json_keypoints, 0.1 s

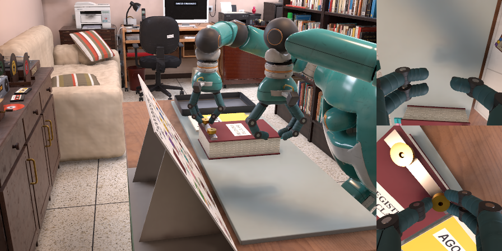R 568 -71 95, 1 -1 -100, 78 -62 1, 16, tips 0 -17 144, 12 15 145, -12 17 146. L 509 248 147, -1 0 -100, 100 -9 -1, 27, tips 0 23 129, 12 -21 130, -12 -21 130. Base. Camera 932 1011 488, -26 -90 -34, -96 27 0
{"right": {"points": [567.2, -70.6, 215.4, 553.8, -60.1, 95.2, 582.0, -82.4, 95.5], "thumb": [0.0, -16.9, 144.2], "index": [11.5, 15.2, 145.2], "middle": [-11.5, 17.1, 145.9]}, "left": {"points": [510.7, 247.4, 266.7, 532.9, 245.7, 146.4, 485.7, 250.0, 147.0], "thumb": [0.0, 23.1, 129.5], "index": [11.5, -21.5, 130.5], "middle": [-11.5, -21.5, 130.5]}, "base": [0.0, 0.0, 0.000]}

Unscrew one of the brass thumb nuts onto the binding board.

{"right": {"points": [566.5, -72.2, 215.4, 556.9, -71.3, 95.3, 576.6, -75.1, 95.4], "thumb": [0.0, 14.1, 125.2], "index": [11.5, -8.8, 133.2], "middle": [-11.5, -9.9, 132.9]}, "left": {"points": [510.6, 247.3, 266.8, 533.0, 245.6, 146.6, 485.5, 249.9, 147.1], "thumb": [0.0, 23.1, 129.4], "index": [11.5, -22.3, 130.7], "middle": [-11.5, -22.3, 130.7]}, "base": [0.0, -0.1, 0.000]}
